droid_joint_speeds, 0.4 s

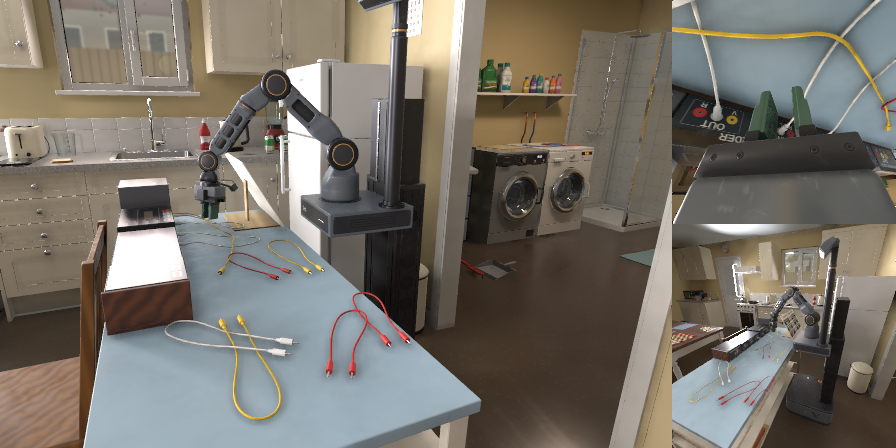R joints 14 38 106 9 33 -61, 514 -99 81, 9 6 -99, -64 77 -1, 22. Torso joints 527. Base. Camera 658 1391 472, -37 -89 -28, -92 38 1

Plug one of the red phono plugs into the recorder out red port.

[-0.58, -0.19, 0.37, -0.09, -0.11, -0.20, 0.77, 0.000, 0.000, 0.000, 0.000]
